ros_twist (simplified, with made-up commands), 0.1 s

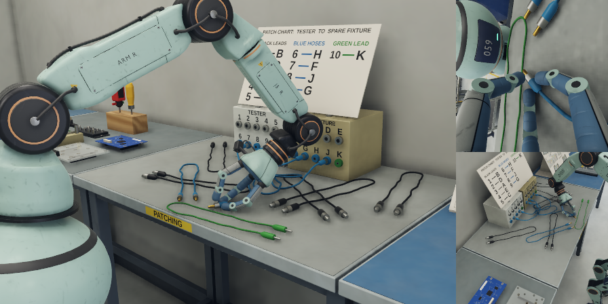R 353 -80 14, -68 39 -62, 54 -31 -78, 18, tips 0 -20 147, 15 4 145, -16 4 145. Base. Camera -370 -846 415, 67 69 -26, 71 -70 -4

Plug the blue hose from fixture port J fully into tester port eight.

twist: {linear: {x: 0.000, y: 0.000, z: 0.000}, angular: {x: 0.00, y: 0.00, z: 0.00}}
gripper: {position: 0.000}
thumb: {thumb_x: 0.000, thumb_y: 0.000, thumb_z: 0.000}
index: {index_x: -0.080, index_y: -0.040, index_z: -0.080}
middle: {middle_x: 0.070, middle_y: -0.040, middle_z: -0.080}
cmd_vel: {linear: {x: 0.000, y: 0.000}, angular: {z: 0.00}}
